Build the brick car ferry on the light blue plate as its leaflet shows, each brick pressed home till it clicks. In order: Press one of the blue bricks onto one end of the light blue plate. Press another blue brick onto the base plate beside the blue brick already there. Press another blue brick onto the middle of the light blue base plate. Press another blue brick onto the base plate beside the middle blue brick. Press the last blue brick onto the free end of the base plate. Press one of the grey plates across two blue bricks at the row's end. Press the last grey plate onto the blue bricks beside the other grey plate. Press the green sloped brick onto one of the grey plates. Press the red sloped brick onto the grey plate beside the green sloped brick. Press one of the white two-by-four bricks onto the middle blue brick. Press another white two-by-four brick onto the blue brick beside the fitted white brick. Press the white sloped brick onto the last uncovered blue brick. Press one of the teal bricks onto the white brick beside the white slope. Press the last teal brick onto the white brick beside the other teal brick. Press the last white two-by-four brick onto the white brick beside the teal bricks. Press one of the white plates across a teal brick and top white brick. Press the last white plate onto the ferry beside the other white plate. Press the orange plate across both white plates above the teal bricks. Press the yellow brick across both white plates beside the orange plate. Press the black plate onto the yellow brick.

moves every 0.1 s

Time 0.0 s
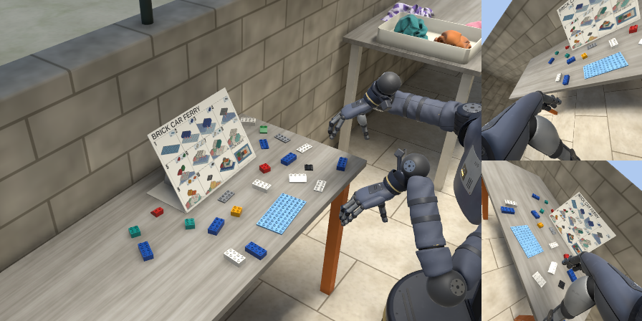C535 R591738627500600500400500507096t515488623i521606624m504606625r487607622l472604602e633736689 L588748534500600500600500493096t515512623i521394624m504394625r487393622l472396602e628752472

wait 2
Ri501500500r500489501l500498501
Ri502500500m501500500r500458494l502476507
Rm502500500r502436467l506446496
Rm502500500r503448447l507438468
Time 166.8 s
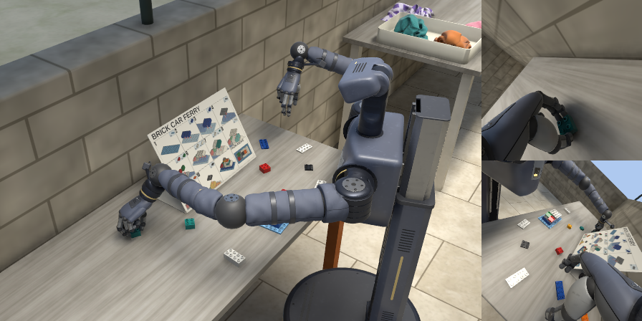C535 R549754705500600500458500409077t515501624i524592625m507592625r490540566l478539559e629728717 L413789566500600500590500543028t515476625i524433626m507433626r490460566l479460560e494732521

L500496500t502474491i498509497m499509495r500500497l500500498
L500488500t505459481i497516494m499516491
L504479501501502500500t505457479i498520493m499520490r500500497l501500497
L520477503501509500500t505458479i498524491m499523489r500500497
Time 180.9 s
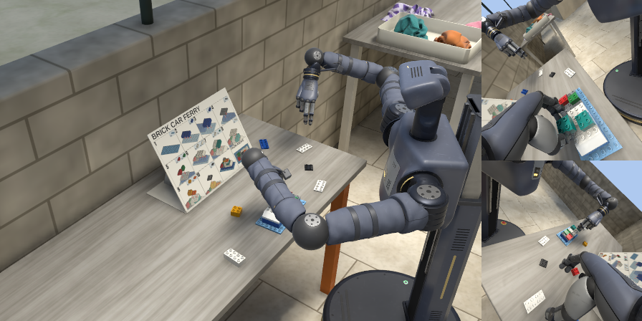C535 R566754689500600500474500403077t515501624i524592625m507592625r490540566l478539559e643728716 L526771588500600500448500415025t515472624i524433625m506432625r490457556l478458551e545730499

hold
hold
L501504499
L501509499501499500500
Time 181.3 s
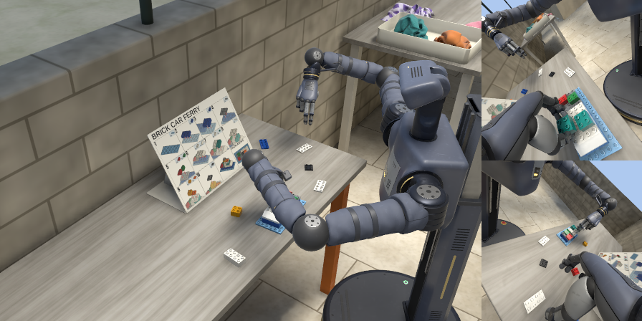C535 R566754689500600500474500403077t515501624i524592625m507592625r490540566l478539559e643728716 L526772588500600500448500414025t515472624i524433625m507432625r490457556l478458551e545731499

L500512499
L500511500
L501508500
L502504499
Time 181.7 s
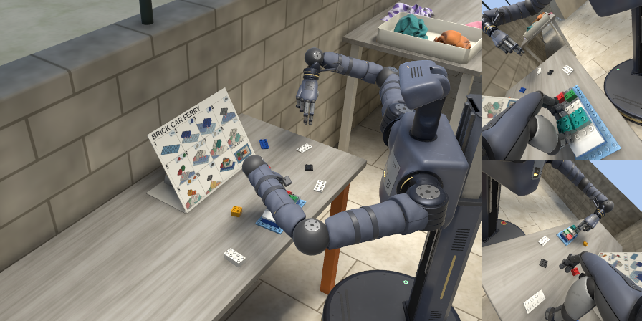C535 R566754689500600500474500403077t515501624i524592625m507592625r490540566l478539559e643728716 L526777588500600501449501414025t515472624i524433625m507432625r490457556l478458551e545733498

L501504499
L500504500
L500503500
hold
hold
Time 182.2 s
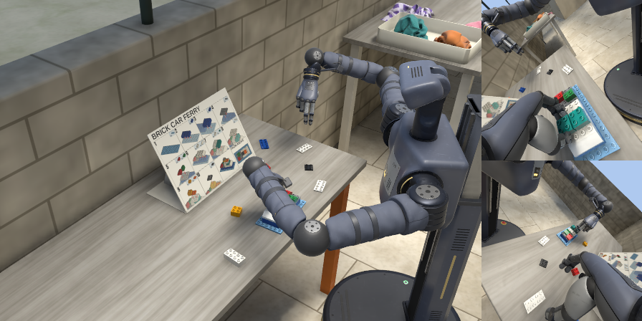C535 R566754689500600500474500403077t515501624i524592625m507592625r490540566l478539559e643728716 L526777588500600501449501414025t514473624i524433625m507432625r490457556l478458551e545734498

L501501500500499500500
L501500500500498500500e500494498
Le500496499
L500502500
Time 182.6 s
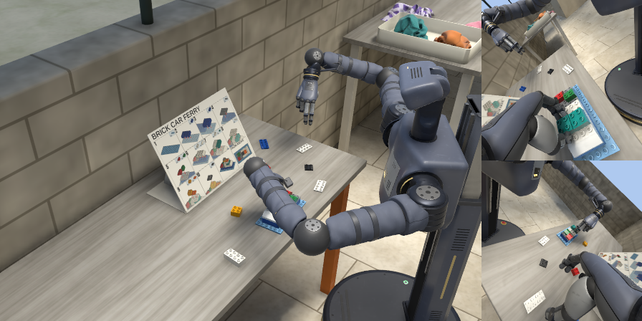C535 R566754689500600500474500403077t515501624i524592625m507592625r490540566l478539559e643728716 L527777588500600501450501413025t514473624i524433625m507432625r490457556l478458551e545733497

L500505500t506459480m498523489
L500507500
L500510500
L500511500
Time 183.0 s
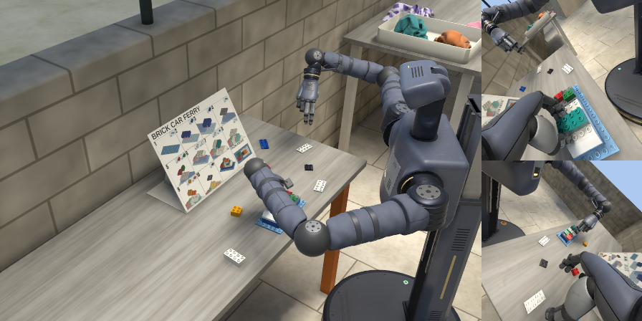C535 R566754689500600500474500403077t515501624i524592625m507592625r490540566l478539559e643728716 L527779588500600501450501413025t514473624i524433625m505433625r490457556l478458551e545734497

L500509500m500521490
hold
hold
L500504500t503477493i499511497m501511496
L500500500500500500500t501500500i500500501m501500500
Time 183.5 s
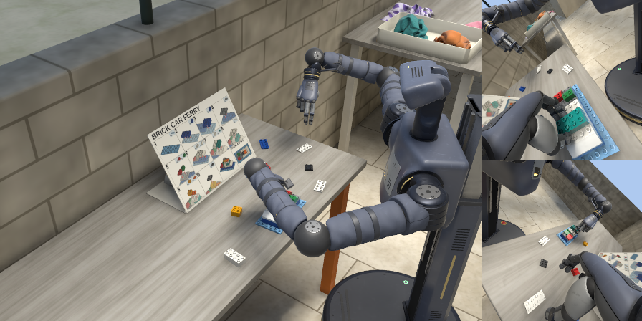C535 R566754689500600500474500403077t515501624i524592625m507592625r490540566l478539559e643728716 L527778588500600501450501413026t514474624i524433625m504433625r490457556l478458551e545734497

L500500500t500501500i500499500m500499500
L500499500t500502500i500497500m499497500
L500490499t500503500i500496500m499497500
L499480497500498500500t500509500i500492500m500492500r500501502l500501501
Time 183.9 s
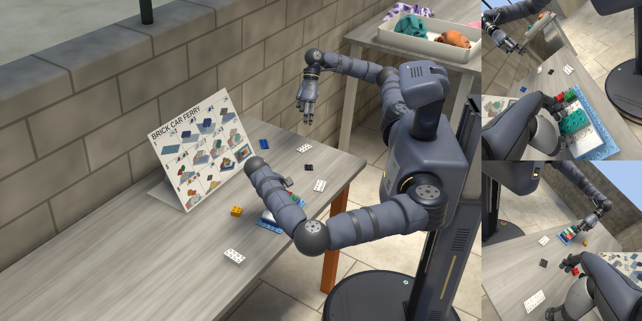C535 R566754689500600500474500403077t515501624i524592625m507592625r490540566l478539559e643728716 L527775587500600501450501413033t514477624i524429625m504429625r490457556l478458551e545733497

L492480487500492500500t501516499i500484500m501484500r500502506l500500503
L485486476500484500500t501521500i500478500m502478500r500501504l500501503e509488475
L479494465500476500500t501518500i500482500m502482500r500501503l501502506
L476500459500470500500m501490500r500501505
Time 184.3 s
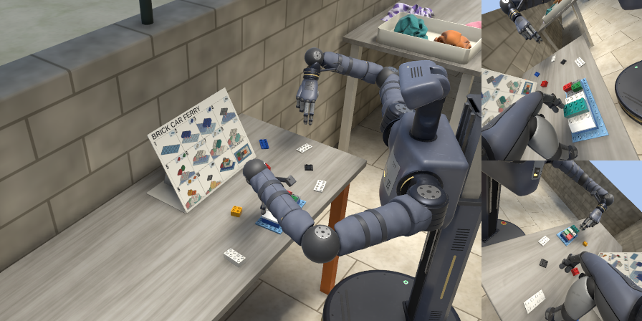C535 R566754689500600500474500403077t515501624i524592625m507592625r490540566l478539559e643728716 L519771575499600501478501403077t515499624i524407625m506407625r490459560l478460556e549729487

L475504459500466500500t500504500i500497500l500500503
L476506461500465500500r500500504l500500502
L476506462500465500500e521493471
L476505462500465500500r500500501e520491475
